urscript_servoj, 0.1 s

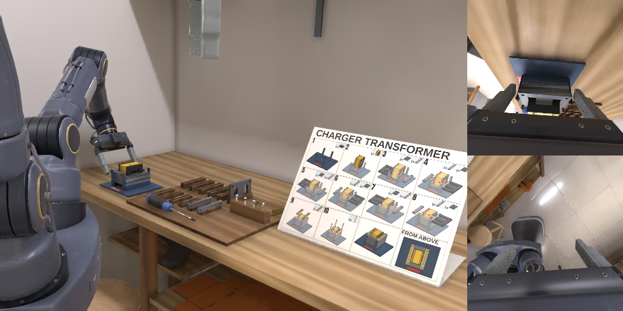R joints -92 14 -99 69 -6 111 -9, 346 -278 481, 0 0 -100, 0 -100 0, 110. L joints 73 44 -19 61 33 87 30, 204 655 59, 34 -47 -82, 81 59 0, 106. Torso joints 526. Base. Camera 260 -889 493, 20 95 -25, 98 -20 3
servoj([-1.6105, 0.2470, -1.7195, 1.2025, -0.1103, 1.9361, -0.1503]) # right
rq_move(0) # right
servoj([1.2780, 0.7605, -0.3240, 1.0613, 0.5723, 1.5233, 0.5225]) # left
rq_move(10) # left
set_torso([0.526])
set_base([0.000, 0.000, 0.0000])

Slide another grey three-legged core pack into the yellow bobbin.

servoj([1.2780, 0.7598, -0.3240, 1.0614, 0.5727, 1.5223, 0.5220]) # left
rq_move(6) # left
set_base([0.000, 0.000, 0.0003])
